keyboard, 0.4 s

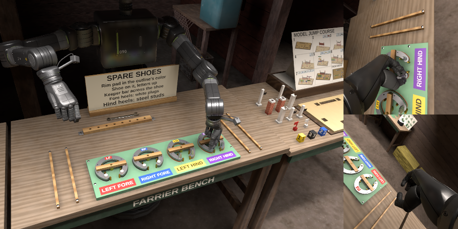R -302 620 789, 1 100 0, 70 0 -72, 10, tips 17 29 106, 17 65 108, 7 43 74, -10 40 66, -22 39 59. L 247 867 972, -19 93 -32, -46 -37 -81, 7, tips 15 -34 125, 24 -57 126, 6 -57 125, -10 -40 64, -21 -40 58. Base. Camera 920, 4 59 81, 100 -7 0

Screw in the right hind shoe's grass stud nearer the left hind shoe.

L> d1 f1 s1 e48 x7 index 0 1 -1 ring 0 0 -3 little 0 0 -3
